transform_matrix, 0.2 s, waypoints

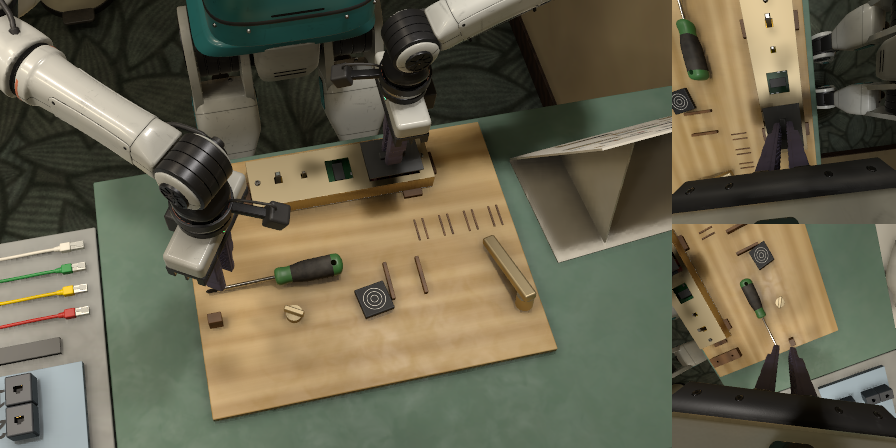R 532 -179 952, 0 0 -100, 85 -52 0, 18. L 350 104 875, 0 0 -100, -100 -1 0, 11. Base. Camera 957 -140 1904, -43 12 -89, 21 98 3
right matrix: 0.520 0.854 -0.004 0.532 0.854 -0.520 -0.002 -0.179 -0.004 -0.002 -1.000 0.952; gripper: 0.018
left matrix: 0.005 -1.000 -0.003 0.350 -1.000 -0.005 0.002 0.104 -0.002 0.003 -1.000 0.875; gripper: 0.011
base: 0.000 0.000 0.000

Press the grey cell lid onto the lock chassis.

left matrix: 0.008 -1.000 -0.002 0.350 -1.000 -0.008 0.003 0.104 -0.003 0.002 -1.000 0.872; gripper: 0.000
